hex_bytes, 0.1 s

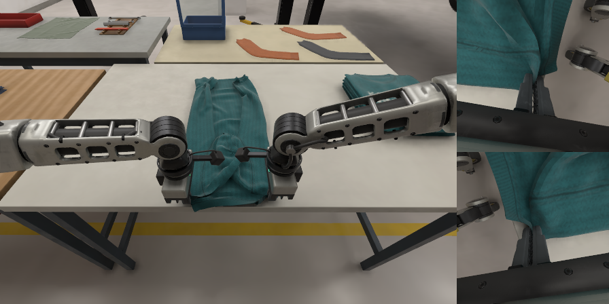R 111 460 270, -1 100 0, 0 0 100, 3. L -105 460 261, 0 100 0, 0 0 -100, 4. Base. Head 0 48. Camera 1277, 0 74 67, 100 0 0

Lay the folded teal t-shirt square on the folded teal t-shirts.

800800800800800800F49800800800800800800FFF800800800800800
